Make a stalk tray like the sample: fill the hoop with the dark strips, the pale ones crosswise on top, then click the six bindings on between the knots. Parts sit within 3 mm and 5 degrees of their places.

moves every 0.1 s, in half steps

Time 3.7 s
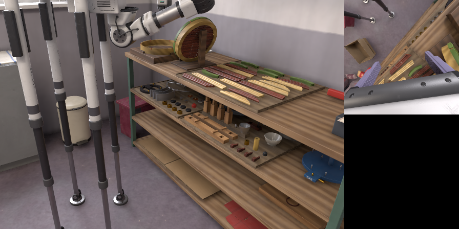C526 R494567642500600500502500600110e534529564

hold
R500494500
R500480500e500482500
R500464500e500464500
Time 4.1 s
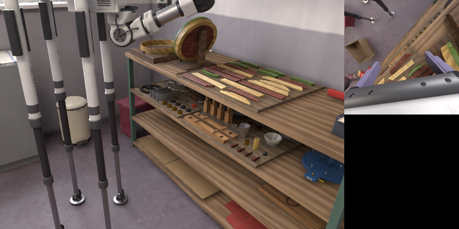C526 R494565642500600500502500600110e534528564

R500454500e500452500
R500460500e500456500
R500472500e500468500
R500488500
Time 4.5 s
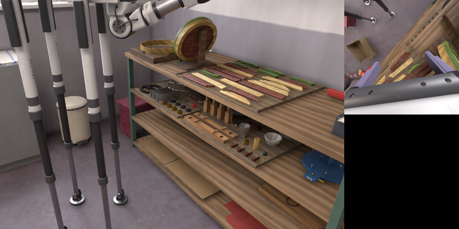C526 R494557642500600500502500600110e534519564

hold
hold
hold
hold
B506500500
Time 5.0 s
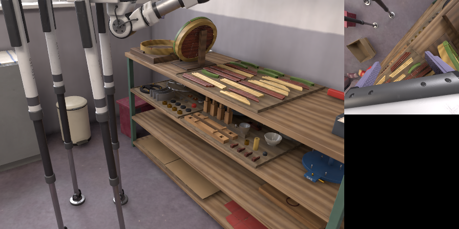C526 R494557642500600500502500600110e534519564

B517500500
B533500500
B546500500
B557500500
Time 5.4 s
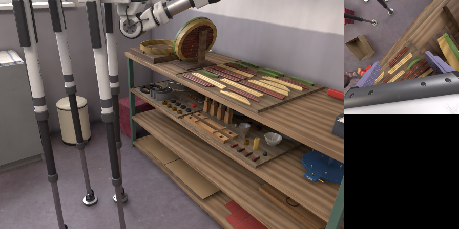C526 R508557642500600500502500600110e546519564

B563499500
B565499500
B562500500
B556500500
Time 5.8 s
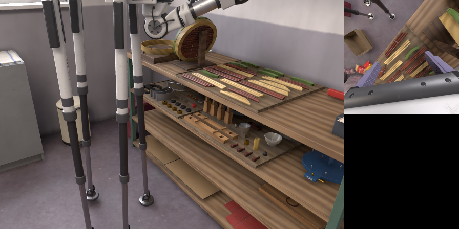C526 R534557641500600500502500600110e571519564

B546500500
B534500500
B519500500
hold
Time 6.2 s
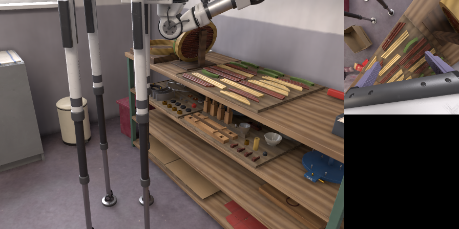C526 R547557641500600500502500600110e586519563

hold
hold
hold
hold
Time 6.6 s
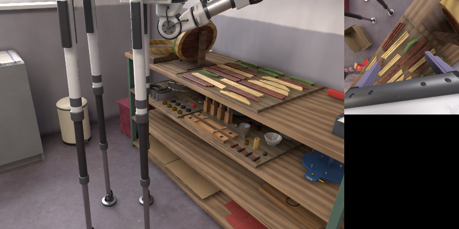C526 R546557641500600500502500600110e586519563

hold
hold
R502520499500500500460
R508546499500502500460
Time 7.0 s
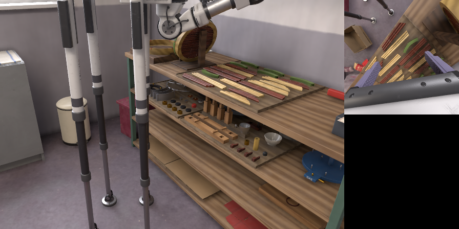C526 R546560641500600500502500600109e586519563

R526576496498504501460
R548592491500510500460
R575594489500516500460
R597580484500522500473
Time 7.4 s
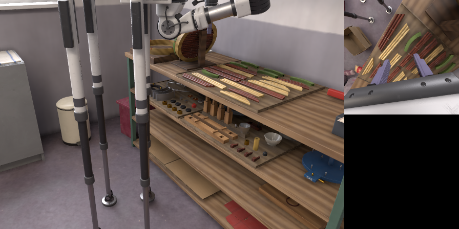C526 R558577639500600500511500599052e589528558

R612562482500526500500
R622548480502528499500
R626536481502528499500
R631530481501528497500
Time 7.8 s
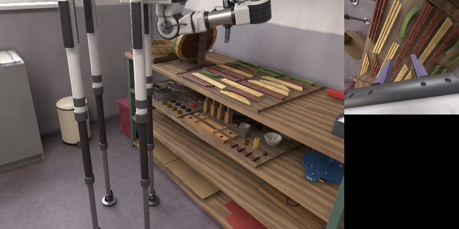C526 R582587635499600500529500596046e589537547

R631528481499528498500
R631528481499528498500
R631528481500528500500
R631526481501528497500
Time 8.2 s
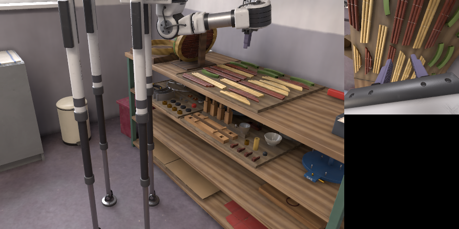C526 R608593630499600500548501588046e589541544

R631526481501528497500
R631526481501528497500
R631526481499528498500
R631526483499528498500
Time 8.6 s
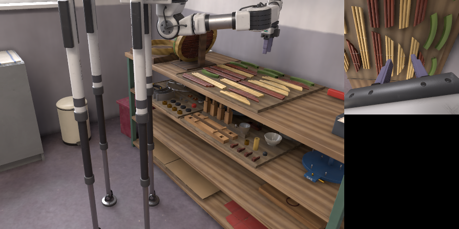C526 R634599626499600499564501577046e590544547

R631530483501528497500
R629536482502528499500
R624544481501526497500
R615554485501522497500
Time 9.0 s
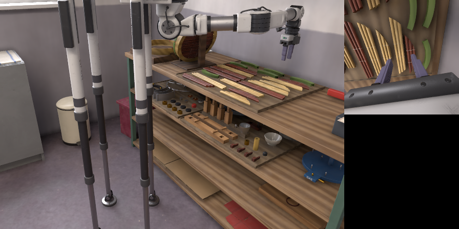C526 R659608621499600500577501564046e594549559

R589564489501514497500
R562566494
R533556497
R514540503
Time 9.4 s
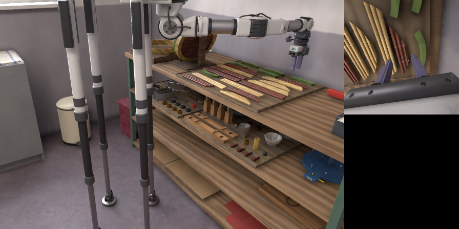C526 R670620620499600500580501560046e595556570

R503520503
hold
hold
hold
hold
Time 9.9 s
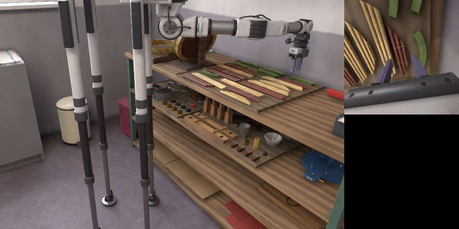C526 R670622620500600500580500561046e595558571

R507504491500502500500
R512512482
R511526485
R504538494
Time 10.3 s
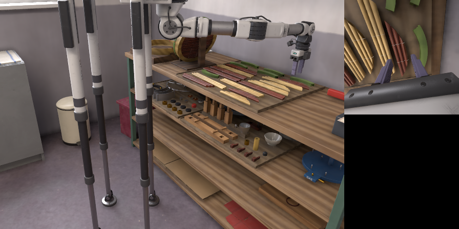C526 R672625617500600500580500560046e595559571

R500554500
R500560500
R500548500
R501528502
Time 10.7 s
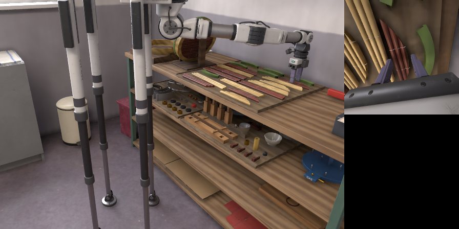C526 R672636617500600500580500560046e595564572

hold
hold
R505500502
R509500505
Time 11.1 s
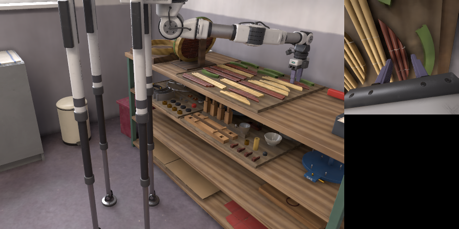C526 R672636618500600500580500560046e595565574

hold
hold
R497500497
R493500494
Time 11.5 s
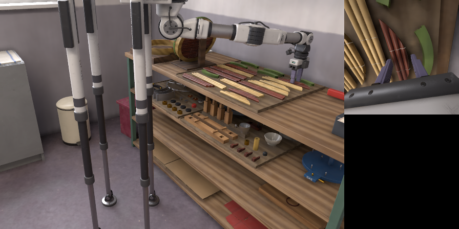C526 R673636618500600500580500560046e595565575

R494502496
R497504499
R500504500
hold
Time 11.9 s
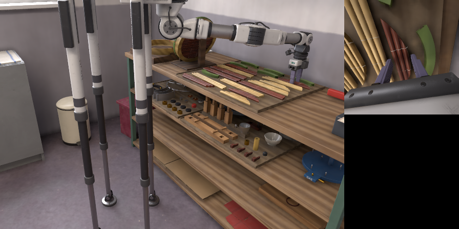C526 R672637618500600500580500560046e595565573

hold
R500500500500500500483
hold
hold
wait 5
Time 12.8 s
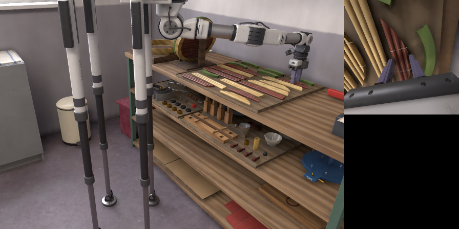C526 R672637618500600500580500560038e595565573

R500488500
R500472500
R500452500
R497438499
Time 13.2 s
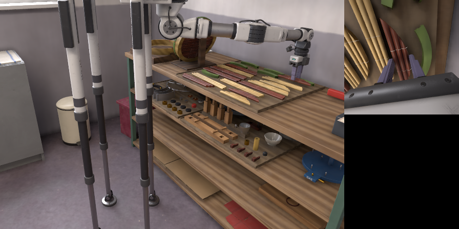C526 R672630617500600500580500560038e595563572

R490426496500502500500
R477420486500504500500
R449424465500510500500
R421434446501516502500
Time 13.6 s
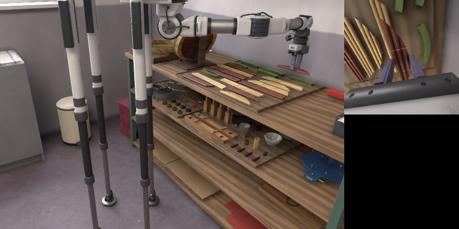C526 R665615613501600500583499556038e594554561

R402454434501524502500
R391474430500526504500
R389490429500528504500e451492380
R388498427499528503500e441498384
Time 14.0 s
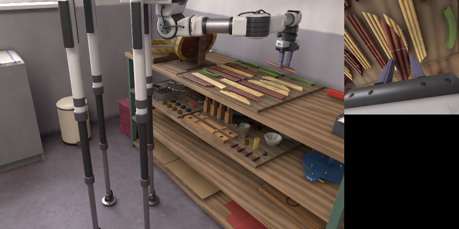C526 R646610601501600500591499542038e586549535

R388500427501528502500
R388502427501526502500
R388502427499528503500
R388502427499528503500
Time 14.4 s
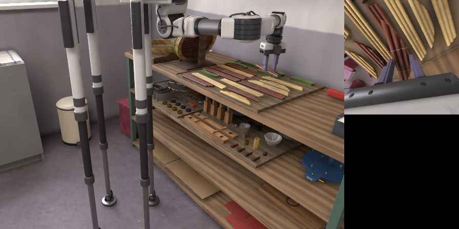C526 R621610585501600500598499522038e572548513

R389502429499528503500
R389502429501526502500
R390502428501526502500
R393500429501524502500
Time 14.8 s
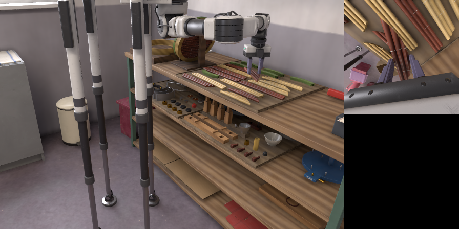C526 R599610571501600500600499504038e552547497

R406502439499518503500
R421504450499510503500e412504460
R444510465e435510473
R467514477501502502500
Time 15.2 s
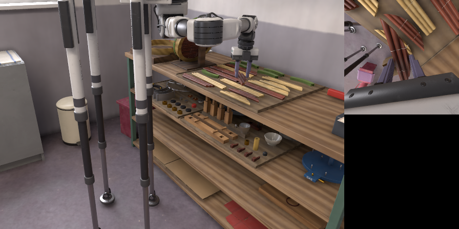C526 R584611562500600500600500497038e534547488

R485510491
hold
R500500500
hold
hold
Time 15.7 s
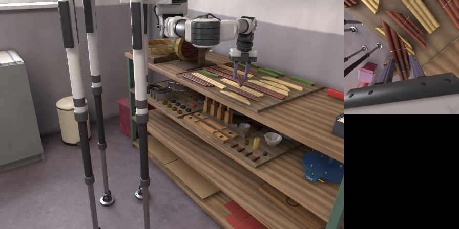C526 R583612561500600500600500497038e532548488

B498501503
B492505511
B484510524
B475515538
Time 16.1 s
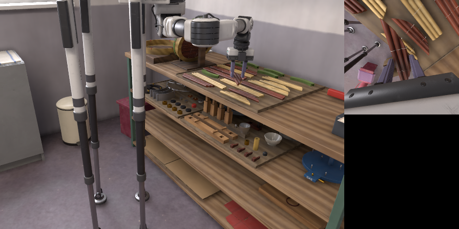C526 R580612569500600500600500501038e532548492

B467519550
B460522560
B454525568
B450527574
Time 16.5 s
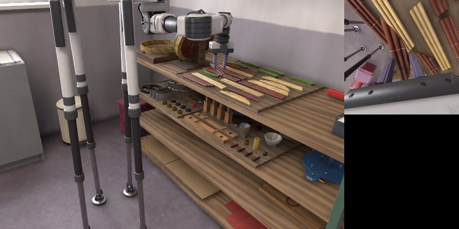C526 R565612597500600500599500516038e528548515

B448528578
B447528579
B448528578
B450527575
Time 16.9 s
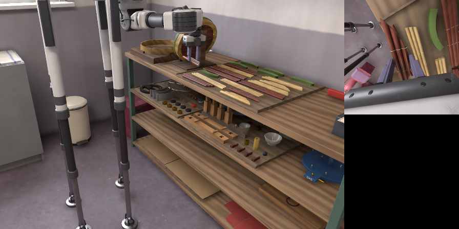C526 R531612638500600500592500540038e518548546

B455525569
B460522560
B467519550
B474515539
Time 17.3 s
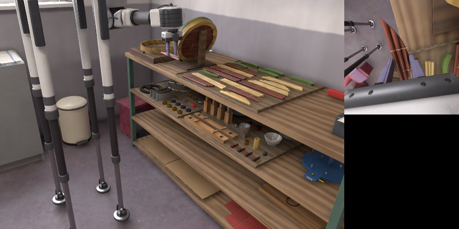C526 R504612660500600500584500554038e505548569

B483510526
B492505513
hold
hold
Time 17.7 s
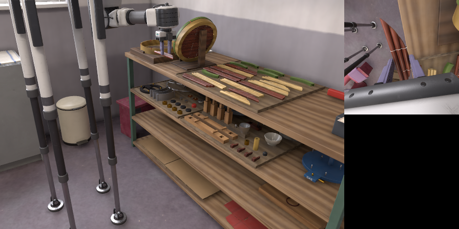C526 R498612664500600500582500557038e500548574

hold
hold
hold
hold
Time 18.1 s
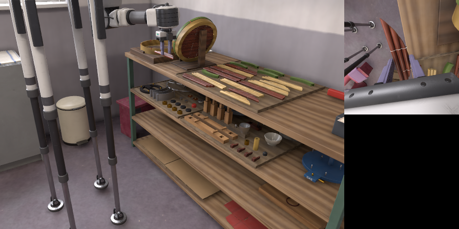C526 R498612664500600500582500557038e500548574

R488494513
R474486530
R453486560
R437492584
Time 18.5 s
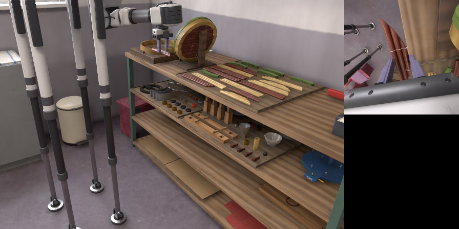C526 R491610672500600500582500557038e505546581

R432498602
R433500610
R439500616
R447500619e527502651
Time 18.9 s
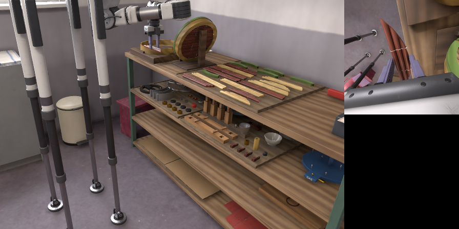C526 R478609695500600499582500557038e515544610

R460500623e514506645
R472500626e501506640
R487498631e492504629
R500498632503498501500
